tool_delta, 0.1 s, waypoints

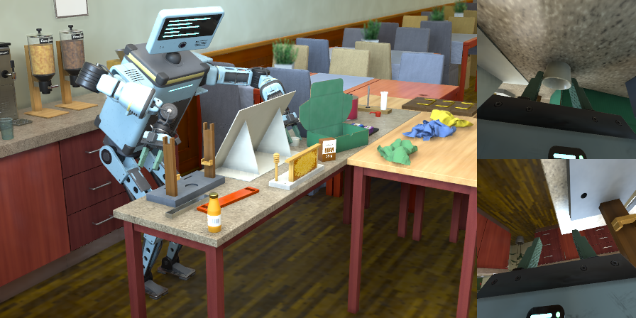R -339 685 2076, -33 80 -50, 83 -1 -56, 60. L 248 764 2664, 38 82 -43, 75 0 66, 50. Base. Camera 791, 0 31 95, 100 1 0

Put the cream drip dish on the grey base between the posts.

R500500500 L498500497501500500498 B500501500
